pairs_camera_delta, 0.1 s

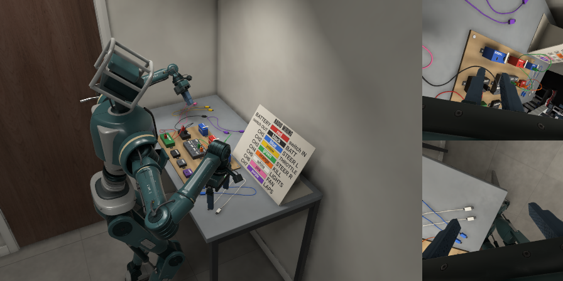R 27 204 1291, 0 82 57, -48 50 -72, 110. L -120 -215 1985, 47 88 5, 43 -18 -88, 25. Base. Camera 1109, -1 -82 -57

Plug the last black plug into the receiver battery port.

R: position x=+0 y=+0 z=+0 | L: position x=+10 y=-9 z=+16 rotation rx=-6.1 ry=-16.0 rz=-3.2 | base forward=+0 left=+0 turn_left=+0.0
